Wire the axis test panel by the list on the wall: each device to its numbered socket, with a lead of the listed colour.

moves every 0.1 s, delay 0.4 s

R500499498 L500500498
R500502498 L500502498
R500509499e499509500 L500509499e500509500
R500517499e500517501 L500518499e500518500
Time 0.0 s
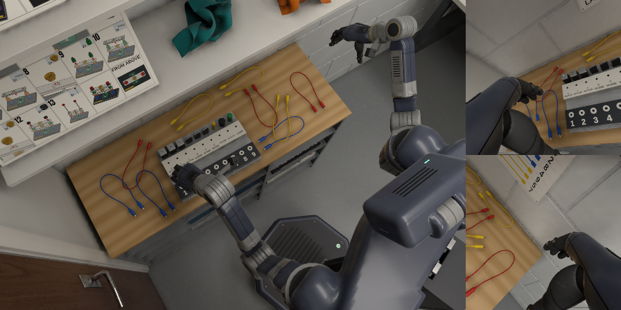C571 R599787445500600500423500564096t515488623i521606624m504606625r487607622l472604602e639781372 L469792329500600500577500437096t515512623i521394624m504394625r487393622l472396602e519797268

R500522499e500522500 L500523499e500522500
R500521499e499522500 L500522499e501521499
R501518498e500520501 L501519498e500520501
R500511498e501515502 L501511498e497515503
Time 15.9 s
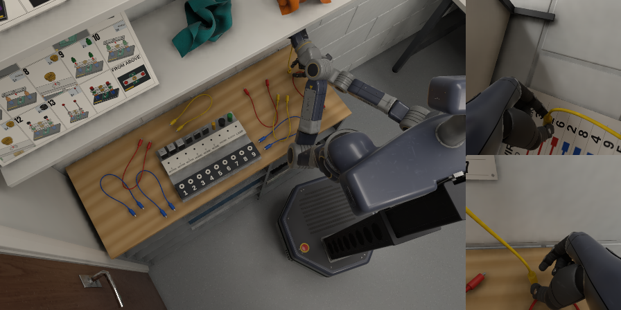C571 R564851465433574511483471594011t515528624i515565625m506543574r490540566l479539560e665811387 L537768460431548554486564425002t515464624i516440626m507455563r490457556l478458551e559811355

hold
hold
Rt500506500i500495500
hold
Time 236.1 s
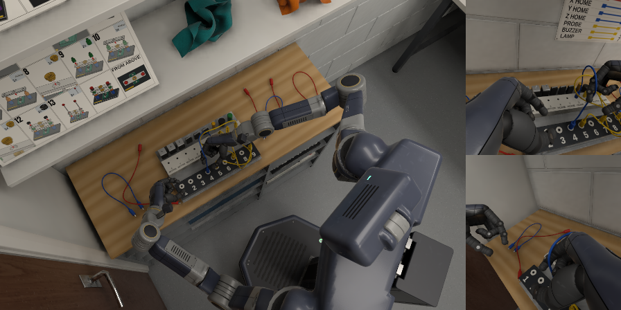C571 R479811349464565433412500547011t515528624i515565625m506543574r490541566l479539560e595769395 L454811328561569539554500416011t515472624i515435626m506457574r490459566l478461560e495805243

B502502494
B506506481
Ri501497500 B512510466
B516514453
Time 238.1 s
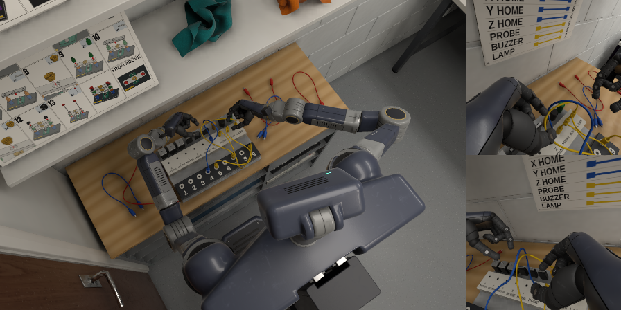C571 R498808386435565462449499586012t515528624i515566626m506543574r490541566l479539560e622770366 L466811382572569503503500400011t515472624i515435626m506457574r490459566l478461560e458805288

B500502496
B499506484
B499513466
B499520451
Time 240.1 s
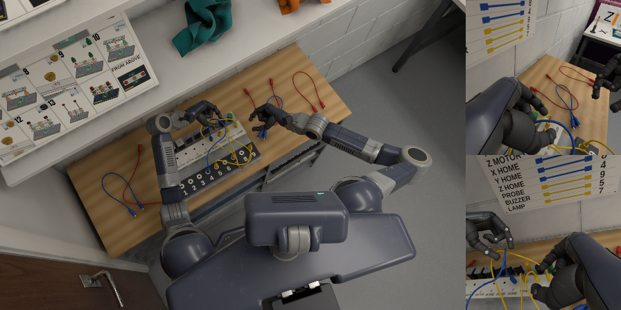C571 R517808385427565480473499596012t515528624i515566626m506543574r490541566l479539560e632770334 L485811390570569484477500403011t515472624i515435626m506457574r490459566l478461560e452805301

L479504478500484510500
L480504480499485511500
L481504481498485511500
L482504481498484511500
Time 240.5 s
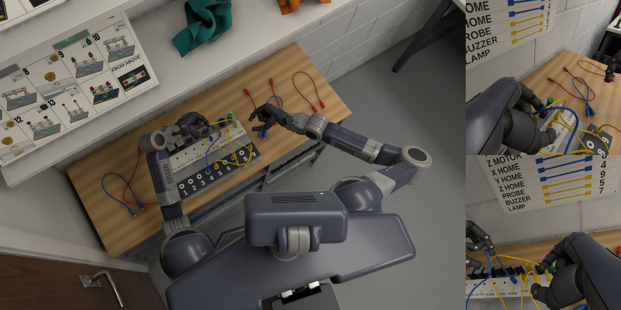C571 R517808385427565480473499596012t515528624i515566626m506543574r490541566l479539560e632770334 L474814380564577497494501400011t515472624i515435626m506457574r490459566l478461560e455811289

L483503482497484510500
L484503483496484510500
L484504483496484510500
L484504484496484510500
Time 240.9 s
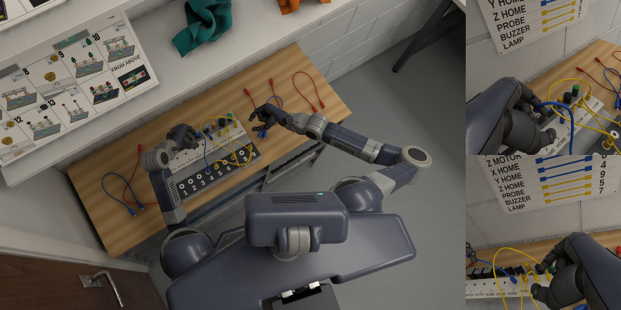C571 R517808385427565480473499596012t515528624i515566626m506543574r490541566l479539560e632770334 L465816372550586510518500402011t515472624i515434626m506457574r490459566l478461560e461815278

L484503484495485509500
L485503484494485509500
L484504485494484509500
L485504486493484508500
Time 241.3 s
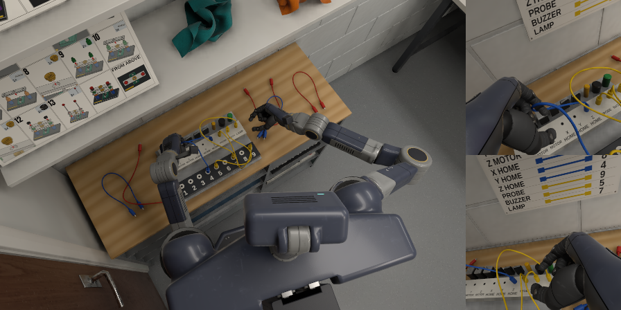C571 R517808385427565480473499596012t515528624i515566626m506543574r490541566l479539560e632770334 L457818365534593516542500409011t515472624i515434626m506457574r490459566l478461560e466816271

L485504486493484508500
L484503486492484508500
L483503485492483507500
L482503485492483507500i498498500
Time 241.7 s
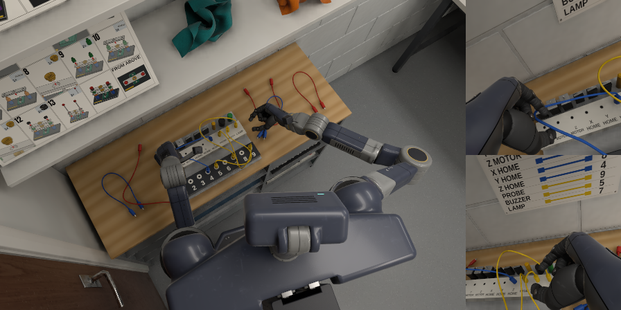C571 R517808385427565480473499596012t515528624i515566626m506543574r490541566l479539560e632770334 L449820358517598514562501422011t515472624i515435626m506457574r490459566l478461560e469817268

L480503484491483506500i497496500
L478502483490482506500i497493501
L479502484490483505500i496492501
L483505487490484504500i499498500
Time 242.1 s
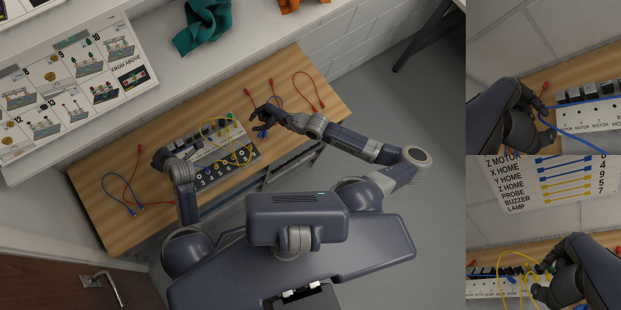C571 R518808386427565480473499596012t515528624i515566626m506543574r490541566l479539560e632770334 L444822353504600505579500438010t515472624i517438625m506457574r490459566l478461560e468816269

L485505488490484504500i500501500
L485505488490484503500
L484504487490484502500
L483504487490485501500e503497517
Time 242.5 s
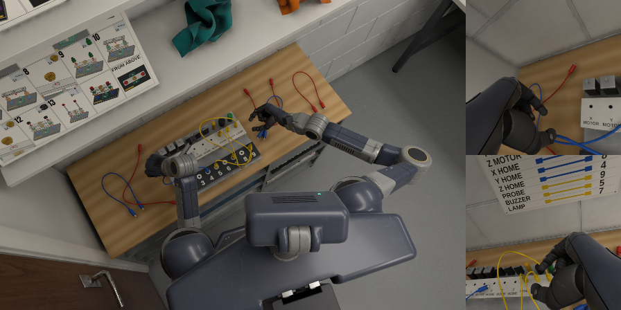C571 R517808385427565480473499596012t515528624i515566626m506543574r490541566l479539560e631770334 L435824346496600492592500460012t515472624i515433626m506457574r490459566l479461560e465816274

L484504488491486501500e516498518
L485505488491486501500e521497520
L483505486490485500500e519495522
L482505485489484499500e514493523
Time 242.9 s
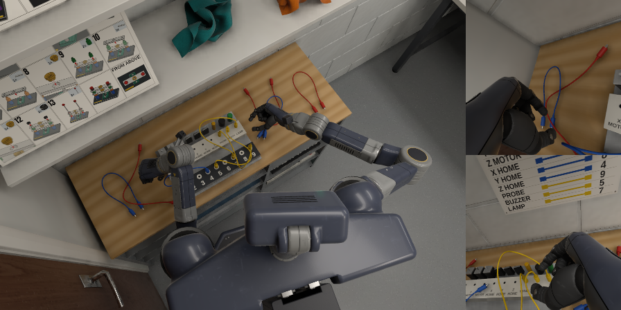C571 R517808385427565480473499596012t515528624i515566626m506543574r490541566l479539560e631770334 L428826340496597476599500483012t515472624i515434626m506457574r490459566l479461560e462815280

L481506485489484499500e509491524
L480507485490484498500e505490524
L480507484490485498500e500489524
L479507483490485497500e495488523
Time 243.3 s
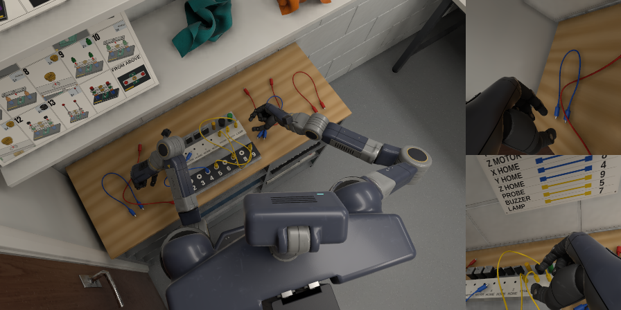C571 R517808385427565480473499596012t515528624i515566626m506543574r490541566l479539560e632770334 L421828335502592462600500505012t515472624i515434626m506457574r490459566l479461560e470813289

L478507483491484497500e490487524
L477508482491484496500e485486523
L477510481491484495500e479485521
L480516484491484495500e475484519
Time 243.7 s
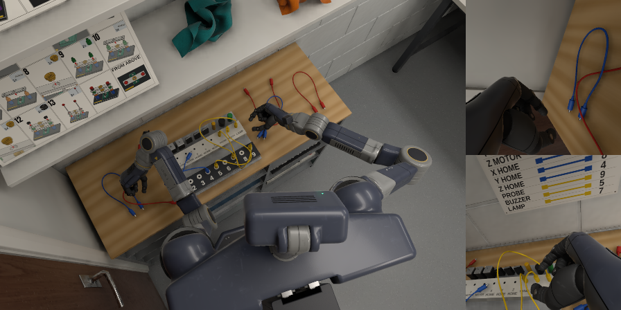C571 R517808385427565480473499596012t515528624i515566626m506543574r490541566l479539560e632770334 L414831328516585449596500529012t515472624i515434626m506457574r490459566l479461560e472809299

L485524488492484495500e471482518
L491530493493487495500
L496534497495490496500
L499527498497494498500
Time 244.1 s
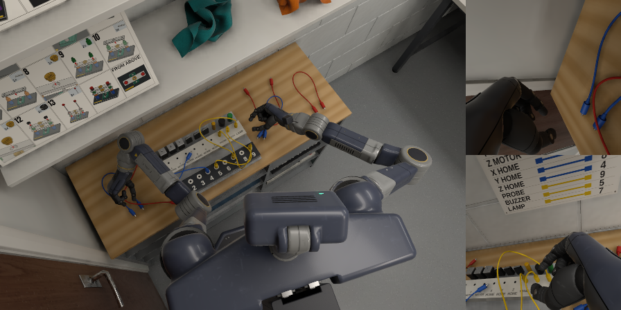C571 R517808385427565480473499596012t515528624i515566626m506543574r490541566l479539560e632770334 L405834320535575444586499552012t515472624i515434626m506457574r490459566l479461560e466803309

L501512499
L501502499501500500500
L501499499
hold
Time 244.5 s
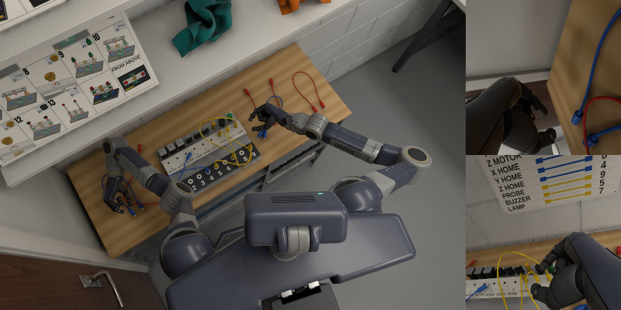C571 R517808385427565480473499596012t515528624i515566626m506543574r490541566l479539560e632770334 L401846317551566445573500568012t515472624i515434626m506457574r490459566l479461560e453795315

hold
L501507500
L502515500
L502516499501500501500
